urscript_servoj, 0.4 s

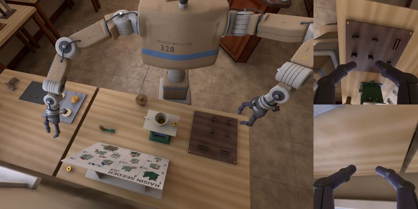R joints 79 67 -118 53 -19 0 29, 484 -716 43, 56 -32 -77, 49 87 0, 37, tips 0 -27 146, 0 27 146. L joints 121 48 -123 103 -65 25 -35, 394 308 177, 0 -23 -97, 100 1 -1, 35, tips 0 26 146, 0 -26 147. Torso joints 575. Base. Camera 736 -52 913, -47 -7 -88, -6 100 -4
servoj([1.3820, 1.1655, -2.0639, 0.9301, -0.3230, -0.0044, 0.5037]) # right
rq_move(180) # right
set_thumb([0.000, -0.027, 0.146]) # right
set_index([0.000, 0.027, 0.146]) # right
servoj([2.1060, 0.8458, -2.1526, 1.7909, -1.1325, 0.4355, -0.6084]) # left
rq_move(183) # left
set_thumb([0.000, 0.026, 0.146]) # left
set_index([0.000, -0.026, 0.147]) # left
set_torso([0.575])
set_base([0.000, 0.000, 0.0000])

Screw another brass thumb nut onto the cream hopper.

servoj([1.3802, 1.1602, -2.0641, 0.9233, -0.3246, -0.0034, 0.5053]) # right
set_thumb([0.000, -0.026, 0.146]) # right
servoj([2.1031, 0.8420, -2.1534, 1.7842, -1.1314, 0.4376, -0.6112]) # left
rq_move(182) # left
set_thumb([0.000, 0.027, 0.146]) # left
set_base([-0.032, -0.033, 0.2112])
